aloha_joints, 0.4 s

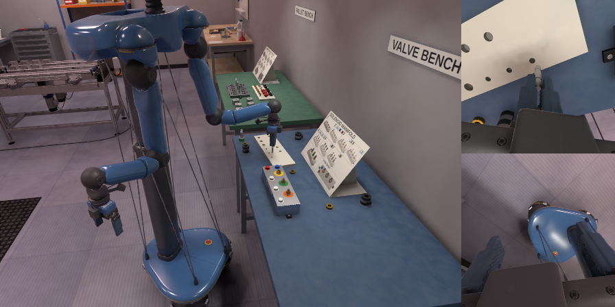R joints 97 -7 120 0 -113 0, 43 -513 153, 0 0 -100, -99 12 0, 94. L joints 22 5 100 0 -105 -22, 437 360 114, 0 0 -100, 0 -100 0, 9. Torso joints 845. Base. Camera 798 -1105 959, -33 79 -52, 93 37 -3
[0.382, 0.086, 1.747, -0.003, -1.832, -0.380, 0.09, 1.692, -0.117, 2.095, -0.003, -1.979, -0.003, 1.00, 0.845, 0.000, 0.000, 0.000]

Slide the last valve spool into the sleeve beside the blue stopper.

[0.182, 0.128, 1.781, -0.001, -1.908, -0.180, 0.00, 1.691, -0.119, 2.096, -0.003, -1.978, -0.002, 1.00, 0.845, 0.000, 0.000, 0.000]
